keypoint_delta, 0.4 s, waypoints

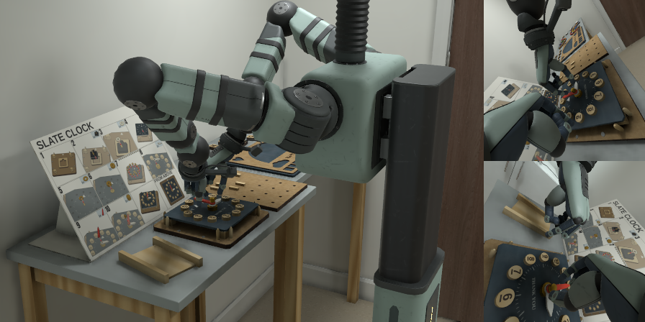R -72 653 1591, 1 100 0, -97 1 -26, 12, tips 12 22 104, 13 57 105, 6 37 63, -8 34 55. L -102 642 1496, -2 100 8, 8 8 -99, 0, tips 18 -37 67, 14 -41 105, 5 -36 62, -8 -34 55. Base. Camera 741, 0 34 94, 100 0 0

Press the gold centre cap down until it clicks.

R500507503494500503508500492t501500500i500500501m500500500r500500500 L551534536495499520489496518t500500500i500500501m500500500r500500500 B500500500
